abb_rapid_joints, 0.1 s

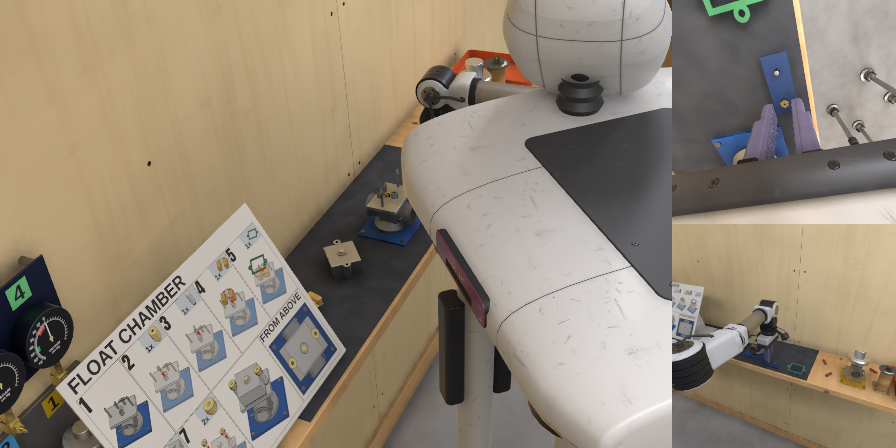R joints 56 98 -87 106 -81 91 -87, 723 -15 43, 0 0 -100, -67 -74 0, 18. Torso joints 575. Base. Camera -643 448 1004, 80 -14 -58, -25 -96 -10
MoveAbsJ [55.5,97.8,-86.5,106.4,-81.3,91.2,-86.6], vmax, fine, tool0;
g_MoveTo 17.7;
Set_torso [574.6];
Set_base [0.0,0.0,0.0];

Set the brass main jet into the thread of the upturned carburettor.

MoveAbsJ [55.7,96.7,-88.2,107.1,-82.9,89.9,-85.9], vmax, fine, tool0;
Set_base [0.1,-0.1,0.0];
